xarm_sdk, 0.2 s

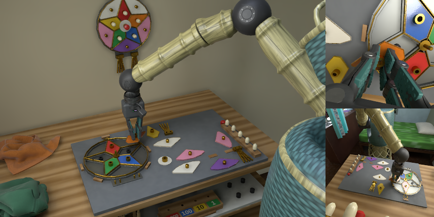R 792 107 870, -1 0 -100, 32 95 0, 12. Camera -221 667 1626, 72 -49 -49, -58 -81 -3
arm.set_servo_cartesian([791.8, 107.3, 870.2, -180.0, -0.6, 161.6])
arm.set_gripper_position(91)

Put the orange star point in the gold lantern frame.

arm.set_servo_cartesian([788.3, 138.6, 863.0, -180.0, -0.6, 156.6])
arm.set_gripper_position(0)
